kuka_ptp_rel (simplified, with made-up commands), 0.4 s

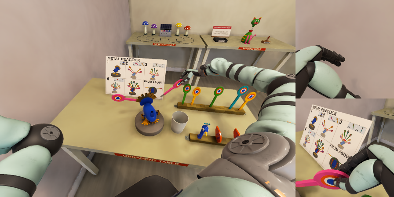R joints 33 90 -47 72 162 -51 1, 488 -502 255, 12 67 -73, 98 -19 -1, 2, tips 13 31 104, 19 44 106, 4 46 105. L joints 79 -10 48 131 -31 -98 89, 408 446 571, 94 29 -20, 32 -93 17, 81, tips 13 10 103, 18 -89 104, 3 -89 105. Torso joints 447. Base. Head -28 43. Camera 67 -42 653, 65 -35 -68, -47 -88 0

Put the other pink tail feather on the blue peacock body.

R: PTP_REL {A1 -2.37, A2 -1.66, A3 3.61, A4 1.42, A5 -4.03, A6 1.32, A7 2.18}
R: GRIP(0.0)
R: SET_thumb({thumb_x 1.1, thumb_y 0.1, thumb_z -0.8})
L: PTP_REL {A1 -0.34, A2 -0.24, A3 -0.06, A4 0.17, A5 0.01, A6 0.17, A7 0.07}
SET_torso({t1 1.9})
